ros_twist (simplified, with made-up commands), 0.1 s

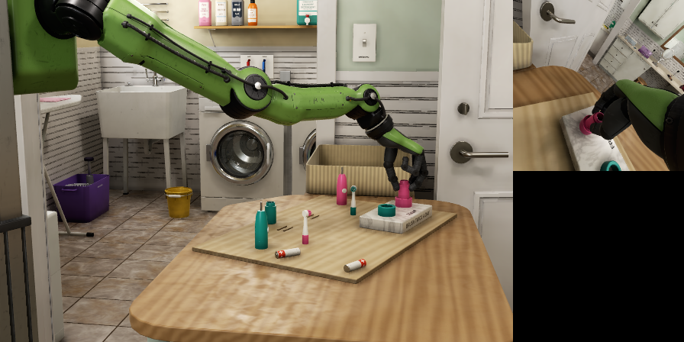R 652 -530 944, 2 -2 -100, 66 -75 2, 16, tips 15 30 124, 24 61 125, 6 62 125, -11 43 56. Base. Camera -842 -1218 1292, 79 58 -19, 59 -81 -1

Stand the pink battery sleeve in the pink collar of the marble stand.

twist: {linear: {x: -0.006, y: 0.007, z: -0.023}, angular: {x: 0.01, y: 0.00, z: 0.09}}
gripper: {position: 0.001}
thumb: {thumb_x: 0.000, thumb_y: 0.000, thumb_z: 0.000}
index: {index_x: 0.000, index_y: 0.000, index_z: 0.000}
middle: {middle_x: 0.000, middle_y: 0.000, middle_z: 0.000}
ring: {ring_x: 0.000, ring_y: 0.000, ring_z: 0.000}
cmd_vel: {linear: {x: 0.000, y: 0.000}, angular: {z: 0.00}}
